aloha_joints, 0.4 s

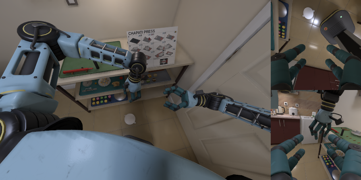R joints 84 61 -119 106 7 56 136, 369 -69 1020, -19 98 -4, 97 19 12, 51, tips 19 -34 131, 19 34 131, -19 34 131, -19 -34 131. L joints 101 36 -109 118 -81 84 -52, 355 121 967, -15 13 -98, -65 -76 0, 44, tips 18 30 131, 19 -30 132, -19 -31 131, -19 30 131. Torso joints 737. Base. Head 17 57. Camera 120 20 1424, 51 16 -84, 30 -96 0
[1.761, 0.633, -1.902, 2.054, -1.412, 1.468, -0.916, 0.40, 0.018, 0.030, 0.131, 0.019, -0.030, 0.132, -0.019, -0.031, 0.131, -0.019, 0.030, 0.131, 1.467, 1.062, -2.080, 1.854, 0.126, 0.976, 2.366, 0.46, 0.019, -0.034, 0.131, 0.019, 0.034, 0.131, -0.019, 0.034, 0.131, -0.019, -0.034, 0.131, 0.737, 0.000, 0.000, 0.000, 0.300, 1.002]

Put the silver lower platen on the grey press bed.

[1.653, 0.452, -2.036, 1.911, -1.611, 1.490, -1.456, 0.40, 0.018, 0.031, 0.131, 0.019, -0.030, 0.132, -0.019, -0.031, 0.131, -0.019, 0.030, 0.131, 1.167, 1.139, -2.125, 1.701, 0.396, 0.945, 2.303, 0.46, 0.019, -0.034, 0.131, 0.019, 0.034, 0.131, -0.019, 0.034, 0.131, -0.019, -0.034, 0.131, 0.738, 0.000, 0.000, 0.000, 0.300, 1.002]
